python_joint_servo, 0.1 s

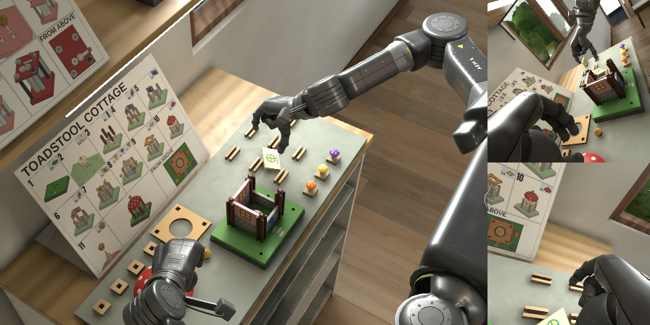R joints 88 49 -93 114 44 -73 95, 520 -170 968, 12 18 -98, 95 -30 7, 51, tips 15 2 125, 15 92 125, 6 43 74, -10 40 66, -22 39 60. L joints 78 78 -73 108 126 -51 -47, 430 254 1043, 13 -28 -95, -40 86 -31, 21, tips 15 -28 125, 24 -64 125, 7 -65 125, -10 -40 66, -22 -39 60. Torso joints 308. Base. Camera 41 686 2014, 35 -55 -76, -84 -54 0
right.servo_j([1.537, 0.849, -1.625, 1.994, 0.773, -1.269, 1.660])
right.gripper.move(0.051)
right.move_thumb(0.015, 0.002, 0.125)
right.move_index(0.015, 0.092, 0.125)
right.move_middle(0.006, 0.043, 0.074)
right.move_ring(-0.010, 0.040, 0.066)
right.move_little(-0.022, 0.039, 0.060)
left.servo_j([1.364, 1.358, -1.274, 1.893, 2.194, -0.898, -0.824])
left.gripper.move(0.021)
left.move_thumb(0.015, -0.028, 0.125)
left.move_index(0.024, -0.064, 0.125)
left.move_middle(0.007, -0.065, 0.125)
left.move_ring(-0.010, -0.040, 0.066)
left.move_little(-0.022, -0.039, 0.060)
torso.move(0.308)
base.move(0.000, 0.000, 0.000)

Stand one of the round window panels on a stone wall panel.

right.servo_j([1.505, 0.810, -1.627, 1.985, 0.719, -1.364, 1.844])
right.move_thumb(0.015, 0.002, 0.124)
right.move_ring(-0.010, 0.041, 0.066)
right.move_little(-0.021, 0.040, 0.059)
left.servo_j([1.361, 1.357, -1.275, 1.892, 2.195, -0.895, -0.828])
left.gripper.move(0.022)
left.move_little(-0.021, -0.039, 0.060)
torso.move(0.309)
